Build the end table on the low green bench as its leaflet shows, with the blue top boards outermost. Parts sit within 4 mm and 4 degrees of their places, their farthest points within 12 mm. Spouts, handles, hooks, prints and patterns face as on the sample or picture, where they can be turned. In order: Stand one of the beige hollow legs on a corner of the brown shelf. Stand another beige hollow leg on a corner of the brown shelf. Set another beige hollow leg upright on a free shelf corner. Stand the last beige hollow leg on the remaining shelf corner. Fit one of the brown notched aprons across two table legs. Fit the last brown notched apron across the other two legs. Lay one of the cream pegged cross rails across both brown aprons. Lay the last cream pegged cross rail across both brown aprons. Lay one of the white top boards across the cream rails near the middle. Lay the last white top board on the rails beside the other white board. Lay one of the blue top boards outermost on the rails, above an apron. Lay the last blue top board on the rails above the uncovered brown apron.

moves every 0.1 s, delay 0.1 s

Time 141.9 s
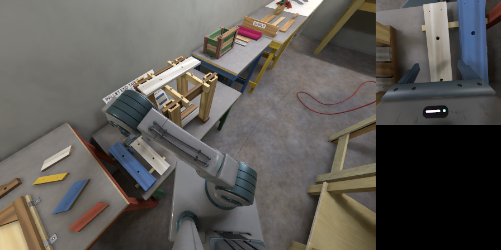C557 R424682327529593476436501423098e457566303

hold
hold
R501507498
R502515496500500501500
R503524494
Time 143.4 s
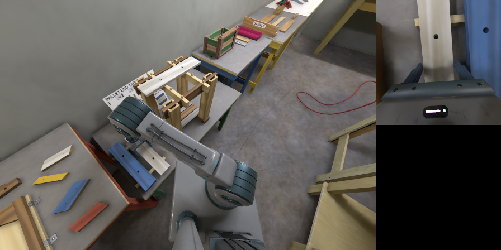C557 R426696324529593476435500424076e454574305

R500499500500500500490
R500494500500500500490
R500487500e502491495
R500477500e504485493
R500472500
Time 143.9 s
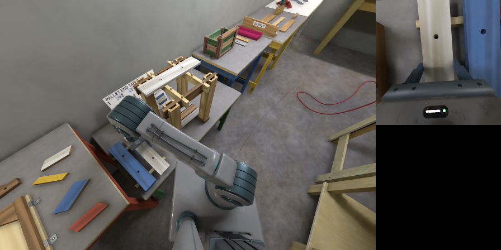C557 R426693324528593476435500424076e454572304

R500474500
R501481500
R500490500
hold
R500499500
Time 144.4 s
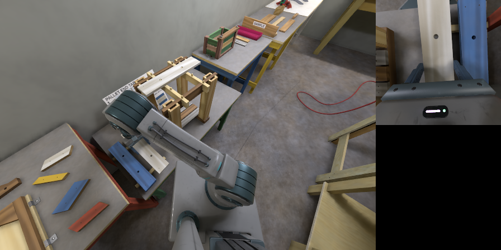C557 R426684324529593476435500424076e457565302

hold
R501498500
R500491500
R500482500500499500500
R501468499500498500500
R502457499499497500500
R503448498499496500500
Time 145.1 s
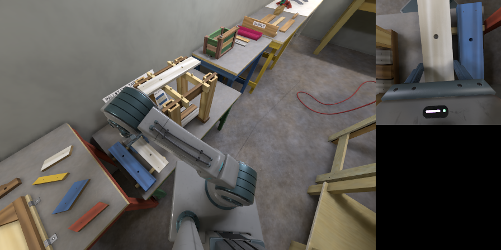C557 R426675323529593476437500423076e461557300

R504445498499495500500
R504443497500494499500
R506443498500493499500e519473485
R507444498499492499500e520475485
R509444498499492500500
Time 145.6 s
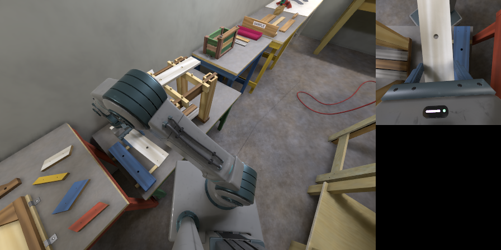C557 R428649323531592478444500417076e470545295

R510444499499491500500
R512444500499490500500
R515445502499489499500
R518446504499488499500
R522448506499486499500
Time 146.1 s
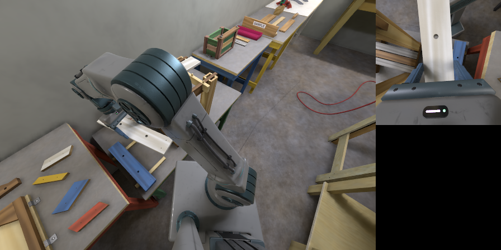C557 R434621322535592482459498409076e482533289

R525450508499484499500
R530455513499483499500
R534461518499482500500
R537470524500481500500
R538478529500481500500
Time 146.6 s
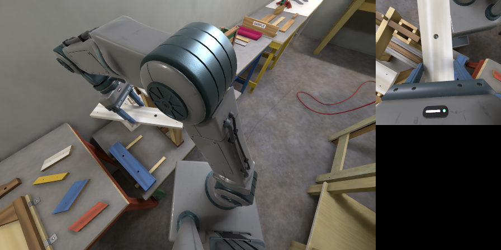C557 R447597328539591491487497401076e496525286

R539486534500482500500
R539492539500482500500
R538497542501482500500
R536501544501482500500
R533504546501483501500
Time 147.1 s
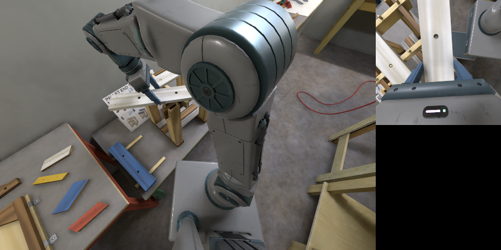C557 R467590346540592505520496402076e508520285

R531504548501483501500
R528504549501483501500e502501508
R526503549501483501500
R521503546501482501500
R517502541501482501500
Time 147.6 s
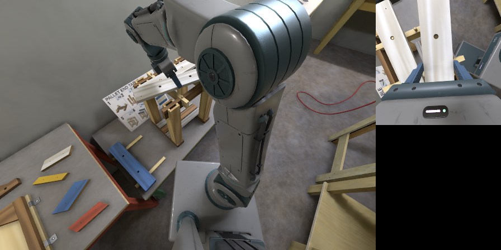C557 R483593370534592517549498413076e511521289

R509502529501482501500
R503504518501485501500
R500509507501491500500
R500512502
R500510500500499500500
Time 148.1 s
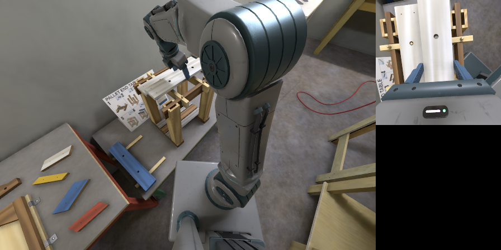C557 R488595383527593526571499429076e512521293

hold
hold
hold
hold
hold
R500502499
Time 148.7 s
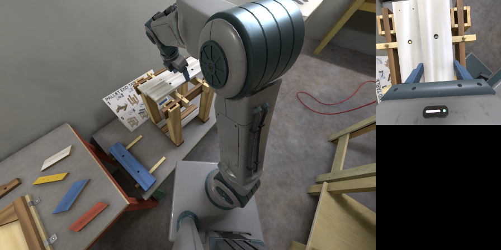C557 R488598383527593526571499430076e512521293

R500506498499501501500
R500508499
R501508500
R501508500
R500508500
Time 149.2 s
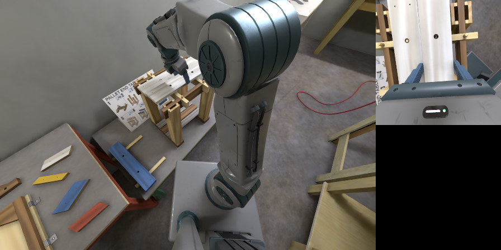C557 R488601383527593525571499429076e512522294

R500507500
hold
hold
R500502500
R500499500499500499510
R500499499499500499509
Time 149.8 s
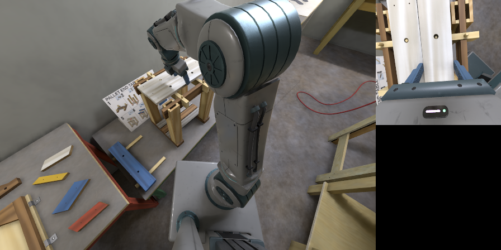C557 R487602383526593526571500429082e512522294

hold
hold
R500499500
R500496500
R500493500
